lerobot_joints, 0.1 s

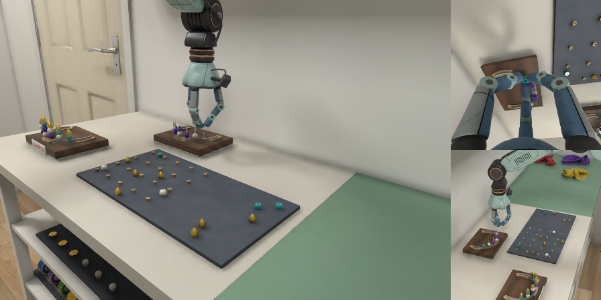R joints -12 52 63 -2 58 -128, 619 132 87, 0 0 -100, -77 64 0, 10, tips 0 -14 145, 11 6 145, -10 6 145. Torso joints 286. Base. Camera 57 -415 303, 72 60 -35, 65 -76 4
{"j1.pos": -11.8, "j2.pos": 52.3, "j3.pos": 62.9, "j4.pos": -1.9, "j5.pos": 57.7, "j6.pos": -127.9, "grip.pos": 7, "thumb_x.pos": 0.0, "thumb_y.pos": -14.5, "thumb_z.pos": 145.5, "index_x.pos": 11.2, "index_y.pos": 6.0, "index_z.pos": 145.3, "middle_x.pos": -10.5, "middle_y.pos": 6.1, "middle_z.pos": 145.1, "t1.pos": 286.3, "forward.pos": 0.0, "left.pos": 0.0, "turn_left.pos": 0.0}

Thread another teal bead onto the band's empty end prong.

{"j1.pos": -12.3, "j2.pos": 56.9, "j3.pos": 55.0, "j4.pos": -1.5, "j5.pos": 60.3, "j6.pos": -130.1, "grip.pos": 6, "thumb_x.pos": 0.0, "thumb_y.pos": -13.8, "thumb_z.pos": 145.1, "index_x.pos": 10.0, "index_y.pos": 5.8, "index_z.pos": 144.3, "middle_x.pos": -9.4, "middle_y.pos": 5.9, "middle_z.pos": 144.4, "t1.pos": 286.3, "forward.pos": -0.2, "left.pos": 0.2, "turn_left.pos": 0.0}
